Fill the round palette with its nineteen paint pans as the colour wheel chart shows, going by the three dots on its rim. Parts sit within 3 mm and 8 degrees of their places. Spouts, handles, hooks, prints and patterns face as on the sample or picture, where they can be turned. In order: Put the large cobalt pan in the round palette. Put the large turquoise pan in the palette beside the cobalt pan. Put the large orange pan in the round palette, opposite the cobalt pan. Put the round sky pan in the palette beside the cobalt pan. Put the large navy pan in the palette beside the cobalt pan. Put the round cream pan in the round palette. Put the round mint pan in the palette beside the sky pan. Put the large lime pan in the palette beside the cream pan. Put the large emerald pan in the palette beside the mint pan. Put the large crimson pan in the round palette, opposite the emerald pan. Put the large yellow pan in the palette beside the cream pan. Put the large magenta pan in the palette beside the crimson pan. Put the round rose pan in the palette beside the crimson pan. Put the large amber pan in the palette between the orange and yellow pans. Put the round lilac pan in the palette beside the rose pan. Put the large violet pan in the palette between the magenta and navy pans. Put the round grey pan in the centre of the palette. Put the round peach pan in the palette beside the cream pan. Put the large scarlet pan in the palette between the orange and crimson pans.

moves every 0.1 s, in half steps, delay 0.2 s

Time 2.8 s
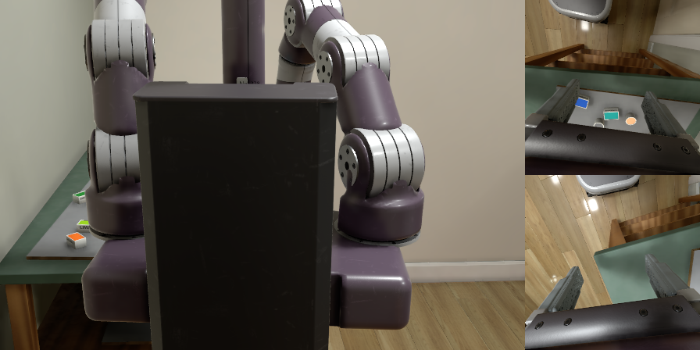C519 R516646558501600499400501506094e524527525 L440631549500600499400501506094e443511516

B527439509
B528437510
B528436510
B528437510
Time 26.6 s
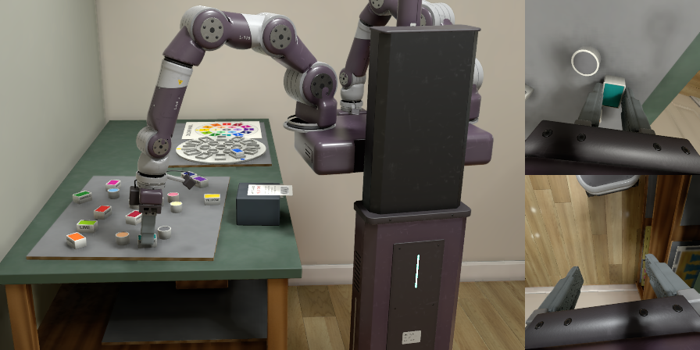C519 R571646721501600500402501482094e589528694 L435657581488599498519500402028e471538596

L503496501
L503484501498500501495
L502470504
L506454519500506500500
L511446541502514499500
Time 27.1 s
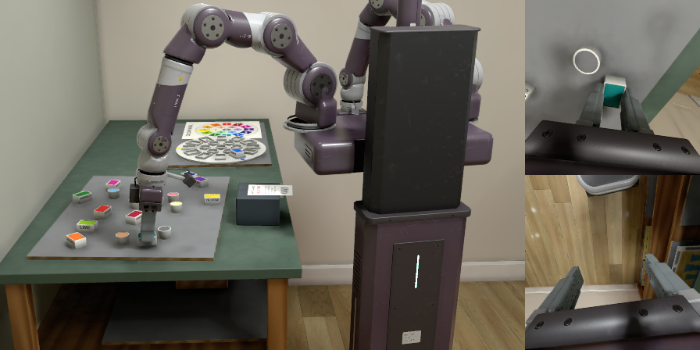C519 R571646721501600500402501482094e589528694 L435655581488599497519499402028e471536597

L517460573502522499500
L521484597501530497500
L523496607501532493500
L524500609501532491500
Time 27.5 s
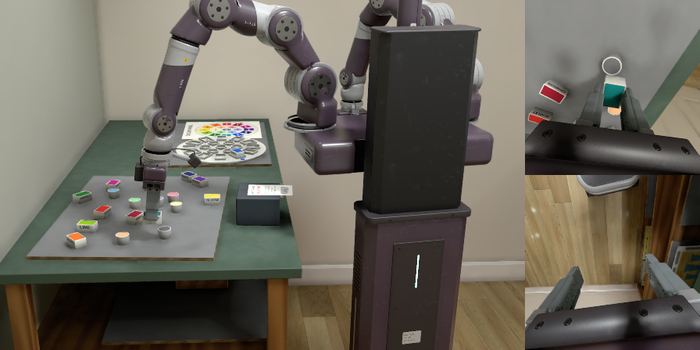C519 R571646721501600500402501482094e589528694 L438646593488599499506499400028e475528603

L526500609501532491500
L526498609501534491500
L525498609501534493500
L526500610500534496500
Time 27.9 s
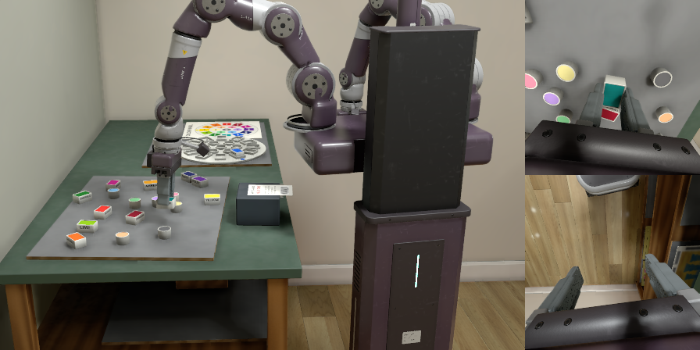C519 R571646722501600500402501482094e589528694 L442646617494600500482499402028e474525618

L524500609501532497500
L524498609502532499500
L524498609503534501500
L522498610503534503500
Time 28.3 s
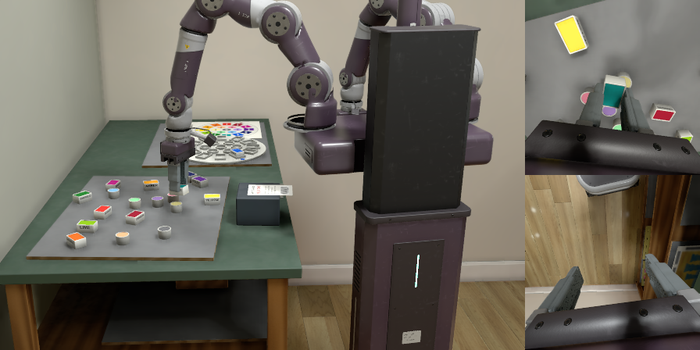C519 R571646722501600500402501482094e589528694 L447647641497600500457499409028e475524634

L521498608506532504500
L523498607506532504500
L524498609508534503500
L522498610509534505500
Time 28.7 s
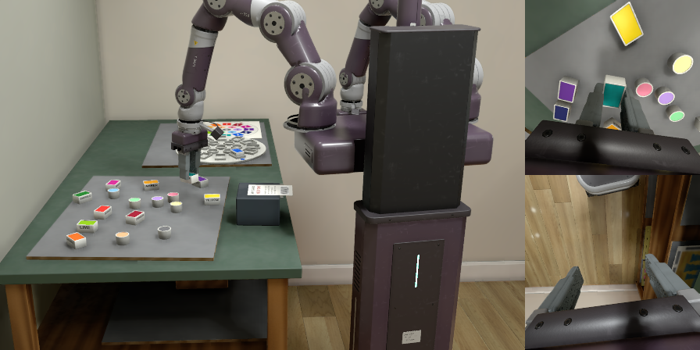C519 R571646722501600500402501482094e589527694 L452647668495600503434499425028e481525653

L523498612509534505500
L524498611506532504500
L524496609504532500500
L525496607502532499500
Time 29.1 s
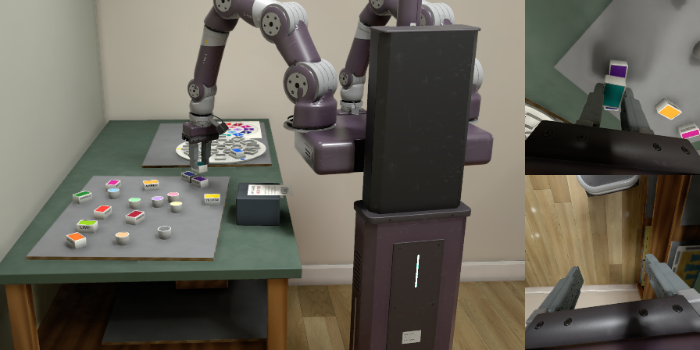C519 R571646722501600500402501482094e589527694 L456647689493599508419499442028e485527662

L524498609502534499500
L524498609502534499500
L525498609503534501500
L524498605503532501500
